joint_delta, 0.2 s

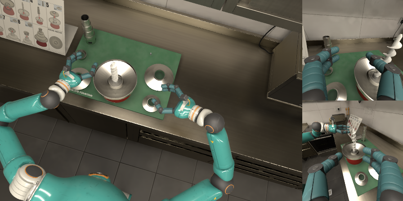R joints 78 67 -7 105 -68 68 -107, 528 -125 1176, 30 89 -34, 95 -32 0, 49, tips 0 -34 146, 12 33 146, -12 33 146. L joints 60 70 -11 131 -148 65 -37, 605 225 1098, 96 -22 -19, -22 -98 1, 65, tips 0 42 146, 12 -41 147, -12 -41 147. Torso joints 392. Base. Camera 171 -125 2090, 33 3 -94, 30 -95 8

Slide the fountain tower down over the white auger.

R501500500500500500500501t500500500i500500500m500500500 L503502488416511465468501t500500500i500500500m500500500 B500500500
